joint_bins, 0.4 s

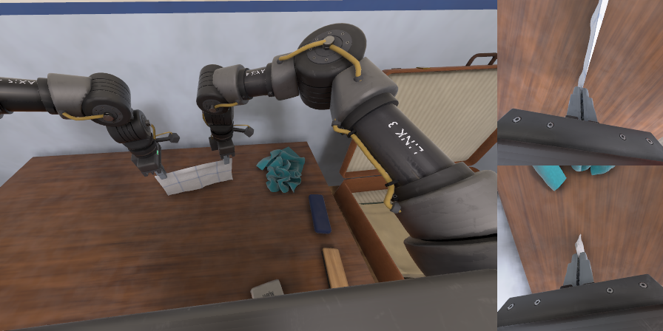R joints 108 -9 -115 74 -67 21 71, 557 34 260, 5 2 -100, -98 -21 -6, 2. L joints 113 33 -120 111 -67 9 88, 510 253 259, 6 1 -100, -97 -22 -6, 2. Torso joints 679. Base. Head -6 49. Camera 127 -8 712, 66 -7 -75, -10 -100 0

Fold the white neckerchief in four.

131 120 115 105 146 137 70 2 131 126 134 152 118 114 202 0 128 128 128 128 128 128
